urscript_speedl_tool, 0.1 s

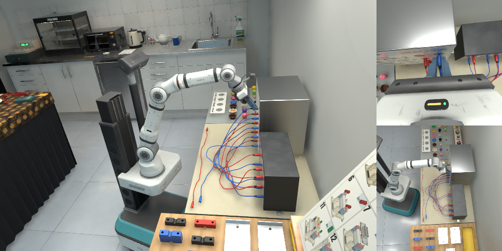R 268 629 1245, 55 83 -10, -17 0 -99, 11. Base. Camera 909, -5 49 87, 99 11 0

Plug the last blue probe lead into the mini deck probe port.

speedl(in_tool([0.012, -0.001, 0.013, 0.00, 0.00, 0.00]), a=5)
rq_move(254)
set_base([0.000, 0.000, 0.00])
